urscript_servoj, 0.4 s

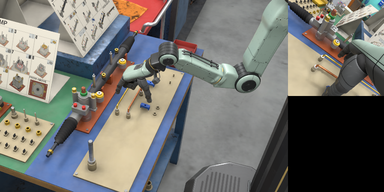R joints -21 5 113 -15 -84 22, 569 151 992, -1 0 -100, 100 -7 -1, 82, tips 19 -13 147, 20 125 148, 8 52 90, -14 48 80. Torso joints 786. Camera 276 1249 2034, 16 -72 -68, -96 -26 5
servoj([-0.3678, 0.0871, 1.9655, -0.2600, -1.4661, 0.3887])
rq_move(73)
set_thumb([0.019, -0.013, 0.147])
set_index([0.020, 0.125, 0.148])
set_middle([0.008, 0.052, 0.090])
set_ring([-0.014, 0.048, 0.080])
set_torso([0.786])

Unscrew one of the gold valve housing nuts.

servoj([-0.3438, 0.1459, 1.9536, -0.1946, -1.4893, 0.2797])
rq_move(110)
set_thumb([0.019, 0.000, 0.149])
set_index([0.019, 0.111, 0.150])
set_middle([0.008, 0.052, 0.091])
